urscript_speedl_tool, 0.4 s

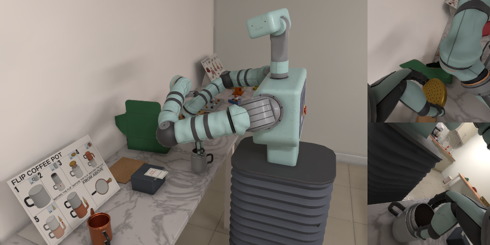R 48 728 1315, 3 100 0, 19 0 -98, 55, tips 13 6 105, 17 73 105, 3 74 105. L -65 558 1339, 0 100 0, 52 0 -86, 60, tips 13 -4 105, 17 -77 105, 3 -77 105. Base. Camera 832, -1 40 92, 100 3 0

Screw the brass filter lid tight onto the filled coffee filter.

speedl(in_tool([-0.001, 0.000, 0.013, 0.00, 0.01, 0.00]), a=5) # right
rq_move(129) # right
set_thumb([0.000, 0.000, 0.000]) # right
set_index([0.000, 0.000, 0.000]) # right
set_middle([0.000, 0.000, 0.000]) # right
speedl(in_tool([0.000, 0.000, 0.000, 0.00, 0.00, 0.00]), a=5) # left
rq_move(112) # left
set_thumb([-0.004, 0.001, -0.002]) # left
set_index([0.000, 0.000, 0.000]) # left
set_middle([0.000, 0.000, 0.000]) # left
set_base([0.000, 0.000, 0.000])
